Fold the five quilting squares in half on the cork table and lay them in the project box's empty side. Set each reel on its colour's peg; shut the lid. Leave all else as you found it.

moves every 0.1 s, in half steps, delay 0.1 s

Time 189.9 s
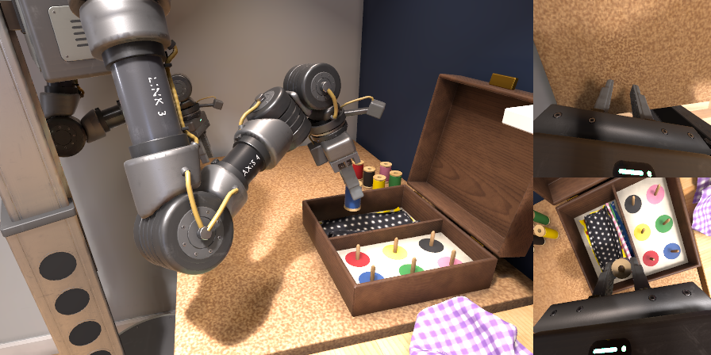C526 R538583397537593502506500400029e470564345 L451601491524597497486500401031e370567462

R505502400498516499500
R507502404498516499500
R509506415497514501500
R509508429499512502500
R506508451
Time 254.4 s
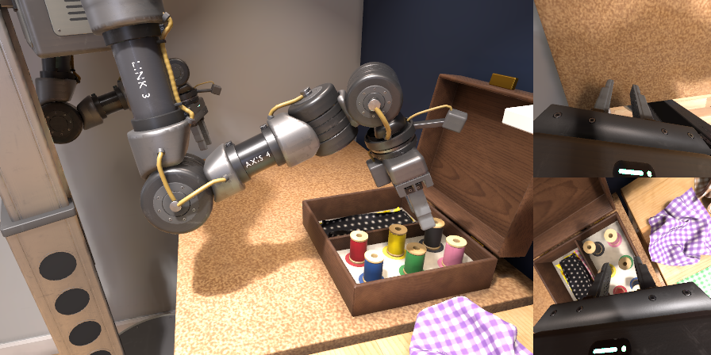C526 R559578372541591497494500400040e466559367 L451589491524597497486500401031e371556462

R500454500e497454501 L500454500e500454500
R499452502e499454502 L500454500e500454500
R499454502e499454502 L500454500e499454502
R500460500e495454504 L500460500e496454502
R500474500e493460507 L500472500e493458503
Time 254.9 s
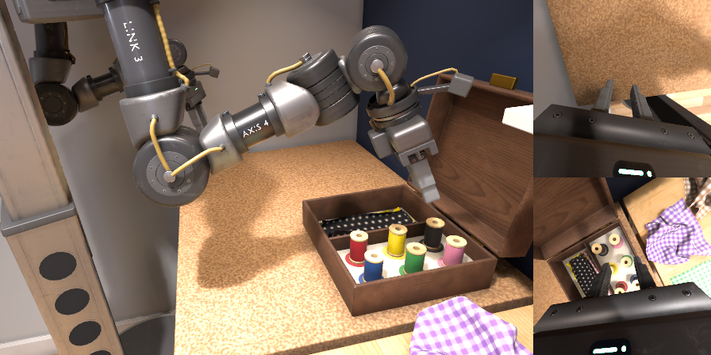C526 R558568372541591497494500400040e466551368 L451579491524597497486500401031e371548462

R500488500
hold
hold
L500498500
hold
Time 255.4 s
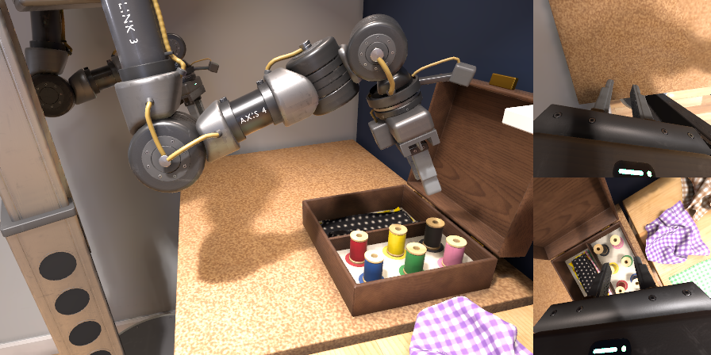C526 R558566372541591498494500400040e465545369 L451577491524597497486500401031e370542462

hold
R498498506
R497496515501500498505
R496490534499496497500
R497484551499494494513
R501466566500490490500
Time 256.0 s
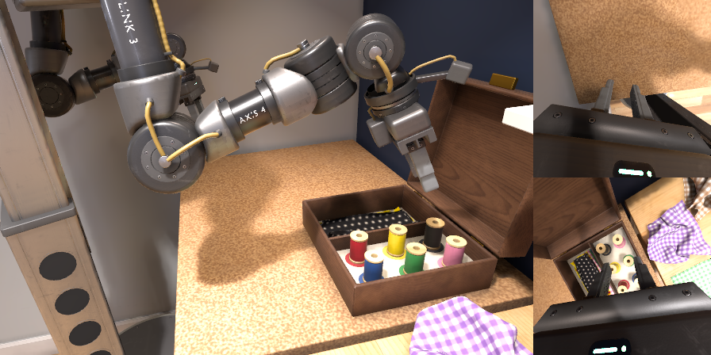C526 R558565374542591498495500400044e465545367 L451576491524597497486500401031e370542462

R507446572501486484506
R518426570502482479500
R528416562501482477506
R539414553502484475500
R547416544503486478503
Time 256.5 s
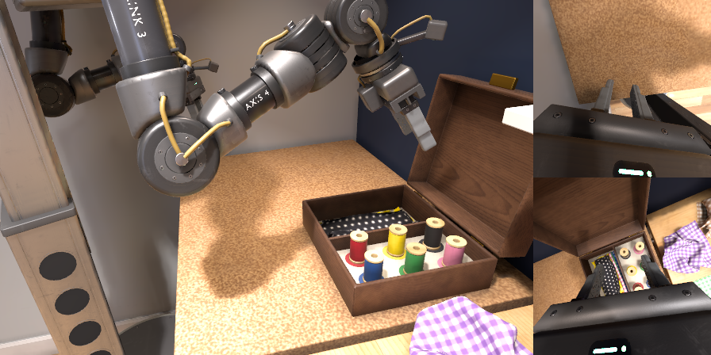C526 R561552390554584503506500400065e470544361 L451576491524597497486500401031e370542462

R562422540505486479500
R575432536502488482503
R585444536503490485500
R590454532502492487500
R584466526502494489500
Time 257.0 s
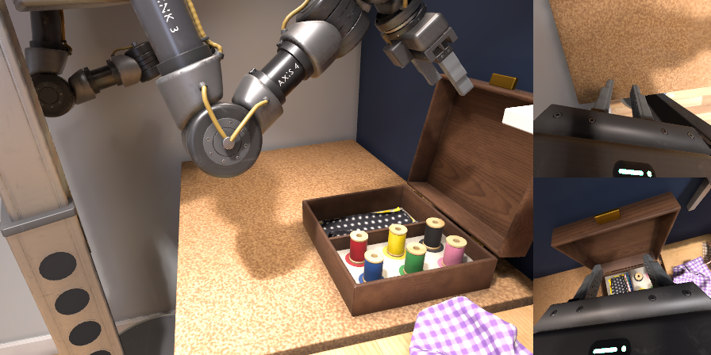C526 R578533400566574512518500402071e487541375 L451576491524597497486500401031e370542462

R573476518
R553484511501498496500
R534490506
R517496504
hold
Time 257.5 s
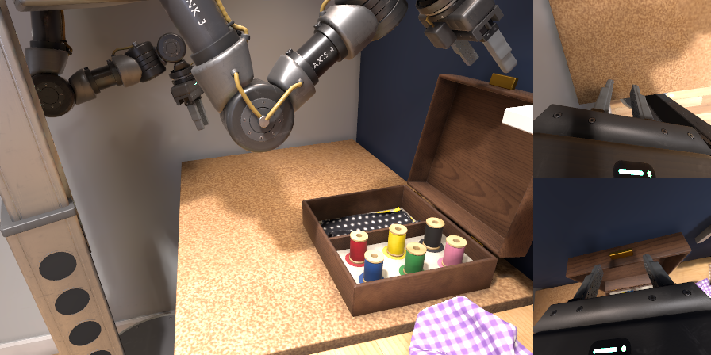C526 R592529404569571514520500402071e495538384 L451576491524597497486500401031e370542462

hold
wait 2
R503502499
R504504501
R508508503
R512512503
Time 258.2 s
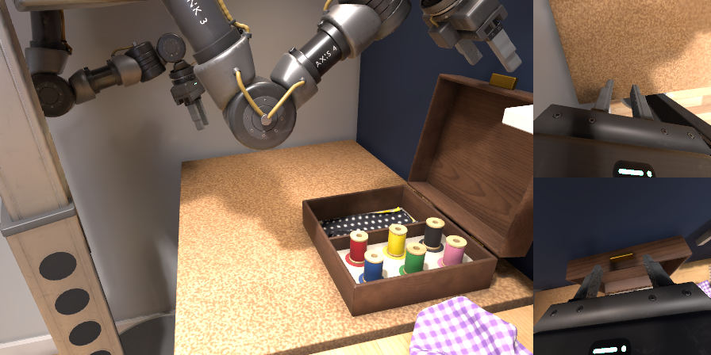C526 R593529404569571514520500402071e496538384 L451576491524597497486500401031e370542462

R518518505
R521522505500500500497
R523522506
R523522506
R520520506
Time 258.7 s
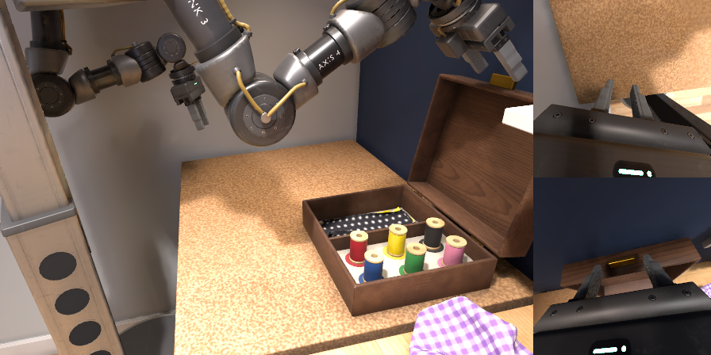C526 R598534405569571514520500402068e496537389 L451576491524597497486500401031e370542462

R515516503
R511510502
R506506502
R504502501
hold
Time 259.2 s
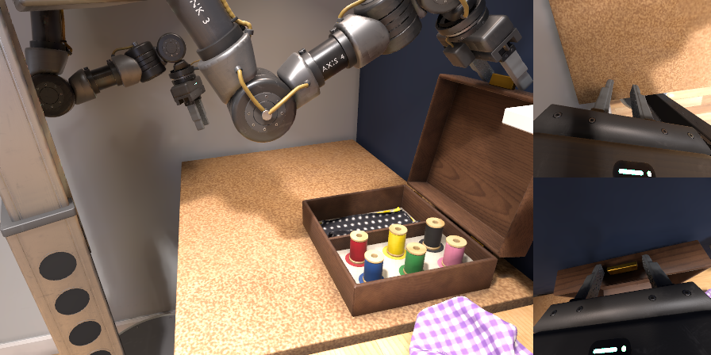C526 R601537406569571514520500402068e496537391 L451576491524597497486500401031e370542462

R500500500
R499500502500500500460
R499500502500500500460
R500500500500500500460
R500500500500500500460
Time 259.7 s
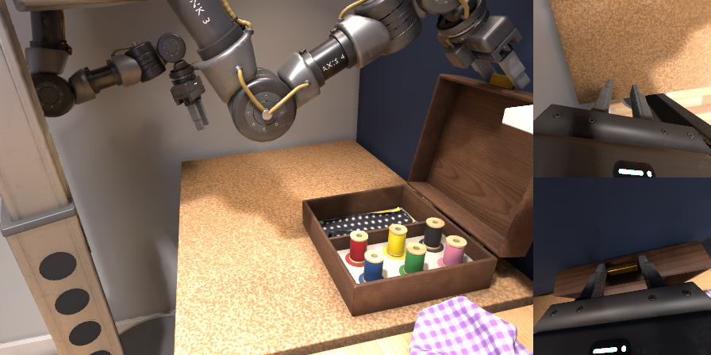C526 R601537406569571514520500402050e496537391 L451576491524597497486500401031e370542462

R500500500500500500490
R500500500500500500490
R500500500500500500490
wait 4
R496500499
R489498498
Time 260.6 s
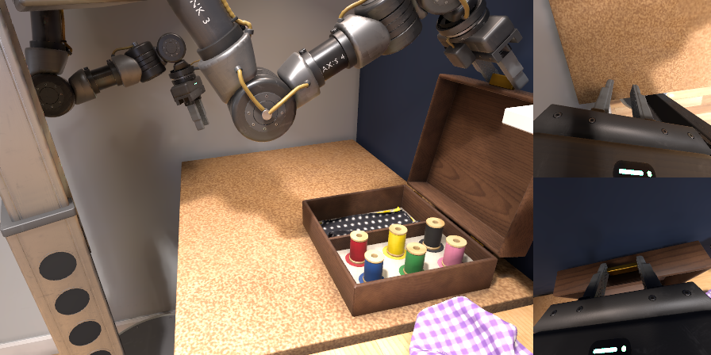C526 R601537406569571514520500402050e496536392 L451576491524597497486500401031e370542462

R479496495
R468494493
R458492491
R449492490
R445494489
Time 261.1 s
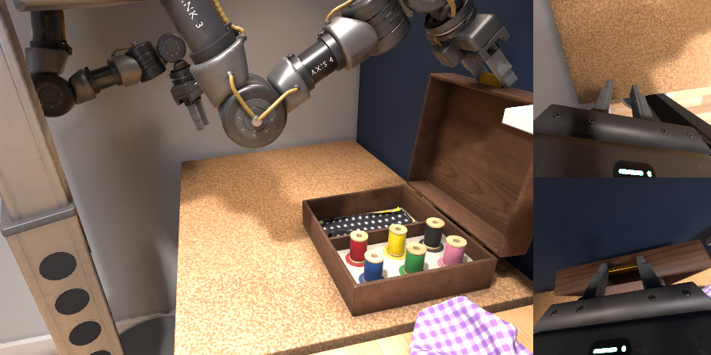C526 R593535405570570515520500402050e491539389 L451576491524597497486500401031e370542462

R443496488
R443498488
R443500488
R445502489
R445504489
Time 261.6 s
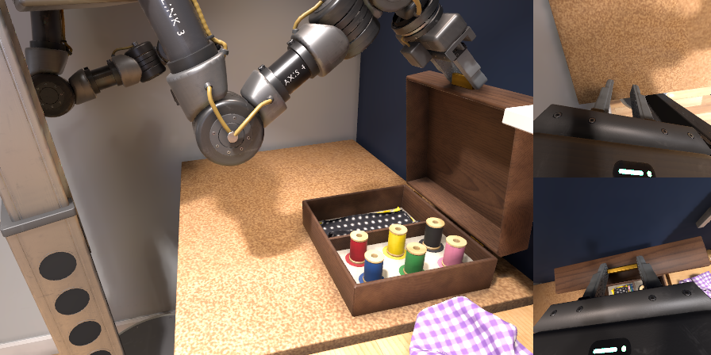C526 R580535402570570515520500402050e481543381 L451576491524597497486500401031e370542462

R445506489
R445508489
R445512489
R445514489
R445516489
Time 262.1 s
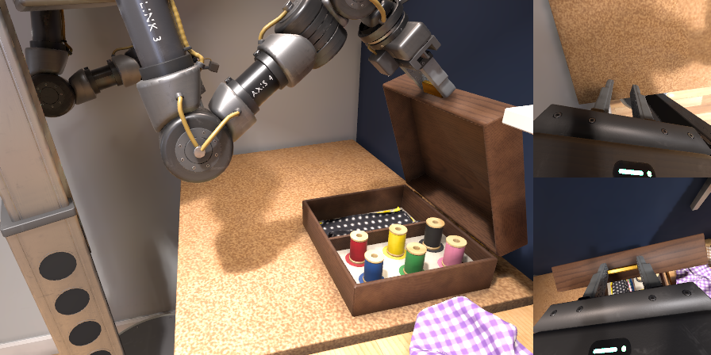C526 R568537399570570515520500402050e472545374 L451576491524597497486500401031e370542462

R446516490
R455516491
R464512493
R475508495
R482506498
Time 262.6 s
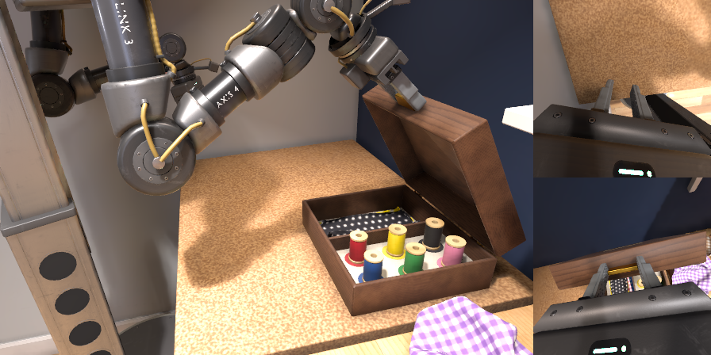C526 R557541397570570514520500402050e458546367 L451576491524597497486500401031e370542462

hold
hold
hold
R496500499
R491502499
R481508497
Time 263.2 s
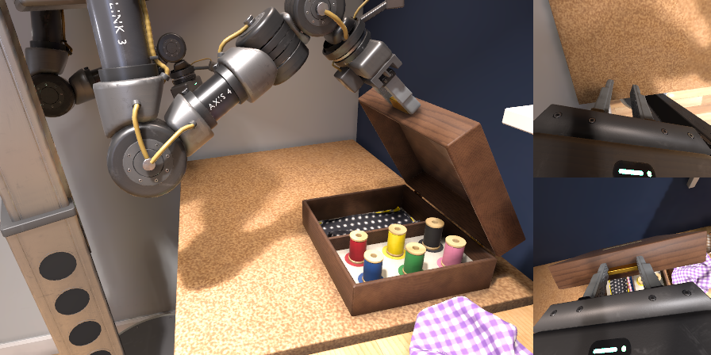C526 R555542397570570514520500402050e456546366 L451576491524597497486500401031e370542462

R472512495
R461520493
R455524491
R452530489
R451532491
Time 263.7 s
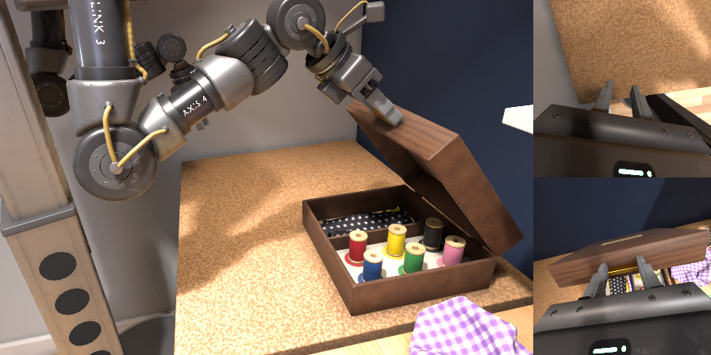C526 R548546395570570514520500402050e448545363 L451576491524597497486500401031e370542462

R451536491
R452538489
R453542490e449476451
R456542490e452474453
R456544490
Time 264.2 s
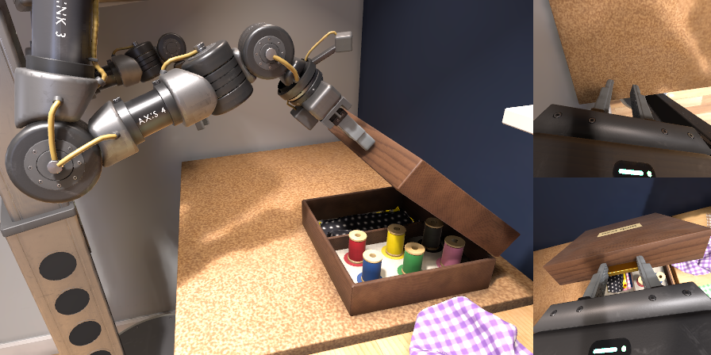C526 R537556393570570514520500402050e433541356 L451576491524597497486500401031e370542462

R458546491
R462548491
R462550491
R464550493
R467552492
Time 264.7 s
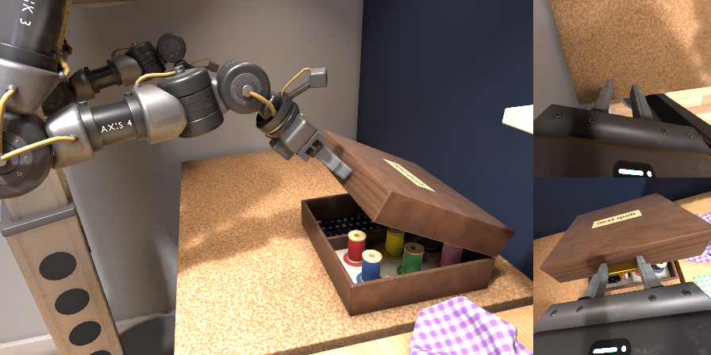C526 R528568391570570514520500402050e420534349 L451576491524597497486500401031e370542462

R471552493
R473550494
R477548494
R482546495
R483544496
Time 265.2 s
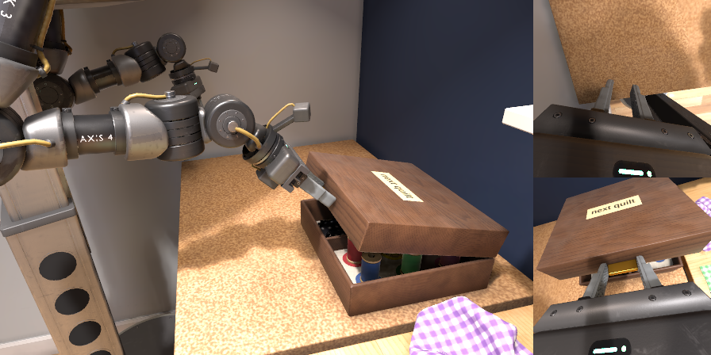C526 R522580390570570515520500402050e415531347 L451576491524597497486500401031e370542462

R486544495
R488542497
R492538497
R492532497
R494528498
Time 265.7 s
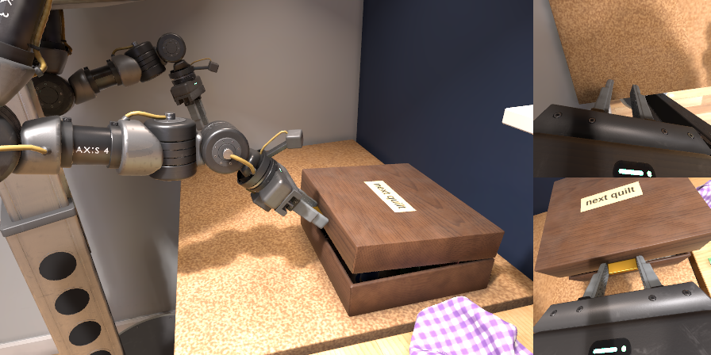C526 R520589389570570515520500402050e415531347 L451576491524597497486500401031e370542462

R496526499
R497524498
R498520499
R498516499
R498514499
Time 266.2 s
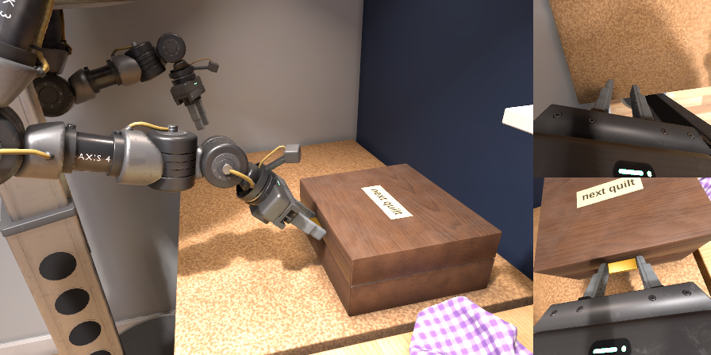C526 R519594389570570515520500402050e415531348 L451576491524597497486500401031e370542462

R498516499
R498518499
R498520499
hold
R498516499
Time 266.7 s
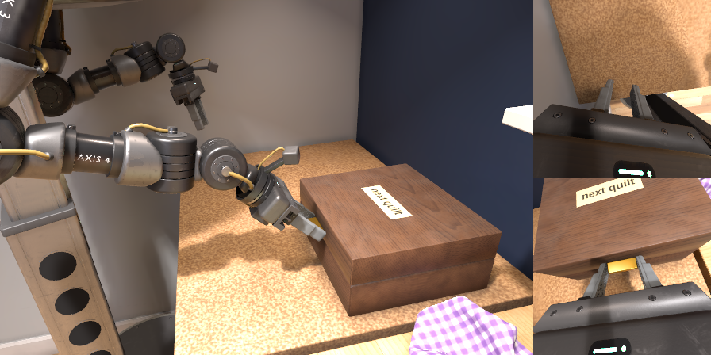C526 R519595389571569515520500402050e415531348 L451576491524597497486500401031e370542462

hold
hold
R498508499
R498502499499500504520
hold
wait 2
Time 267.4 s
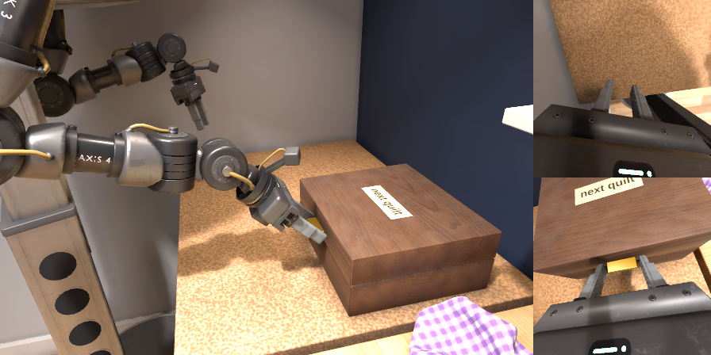C526 R519596389570570514520500402070e415531348 L451576491524597497486500401031e370542462

hold
R497496501
R493492500
R483486496499500502500
R475480495
